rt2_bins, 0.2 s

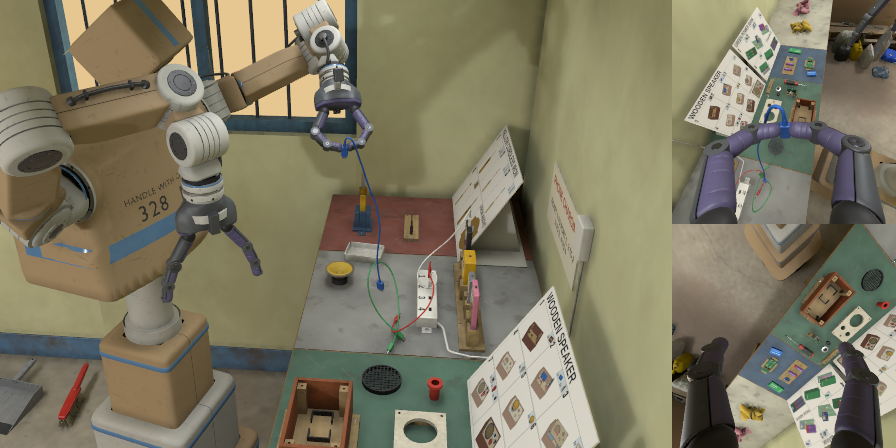R 342 -260 1251, 0 0 -100, 64 77 0, 126, tips 0 -74 146, 0 74 147. L 425 115 1333, 39 -65 -66, -87 -50 -2, 7, tips 0 13 130, 0 -11 130. Base. Camera 858 -1057 1854, -32 82 -48, 93 36 -1

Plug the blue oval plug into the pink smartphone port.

0 128 128 128 128 128 128 0 128 128 128 128 128 128 126 118 109 141 138 121 255 128 128 128 128 128 128 128 128 128
